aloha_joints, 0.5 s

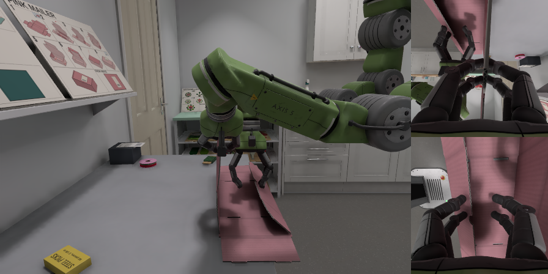R joints -20 1 60 44 54 -124 64, 528 15 919, 1 21 -98, 100 1 1, 46, tips 18 -31 147, 18 31 146, -18 31 147, -18 -33 147. L joints 9 25 32 57 112 -145 -110, 603 88 1056, 1 -77 -64, 100 -1 2, 0, tips 18 17 143, 18 4 142, -18 3 141, -18 17 144. Torso joints 758. Base. Camera 587 725 1215, 9 -97 -22, -100 -8 -4
[0.156, 0.432, 0.564, 0.990, 1.952, -2.526, -1.922, 0.00, 0.018, 0.017, 0.143, 0.018, 0.004, 0.142, -0.018, 0.003, 0.141, -0.018, 0.017, 0.144, -0.348, 0.014, 1.044, 0.767, 0.945, -2.160, 1.125, 0.37, 0.018, -0.031, 0.147, 0.018, 0.031, 0.146, -0.018, 0.031, 0.147, -0.018, -0.033, 0.147, 0.758, 0.000, 0.000, 0.000]

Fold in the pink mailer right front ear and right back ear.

[0.161, 0.434, 0.556, 0.969, 1.963, -2.542, -1.923, 0.00, 0.018, 0.004, 0.137, 0.018, 0.024, 0.127, -0.018, 0.024, 0.126, -0.018, -0.011, 0.131, -0.351, 0.013, 1.044, 0.780, 0.933, -2.151, 1.110, 0.37, 0.018, -0.032, 0.147, 0.018, 0.031, 0.147, -0.018, 0.031, 0.147, -0.018, -0.020, 0.144, 0.758, 0.000, 0.000, 0.000]
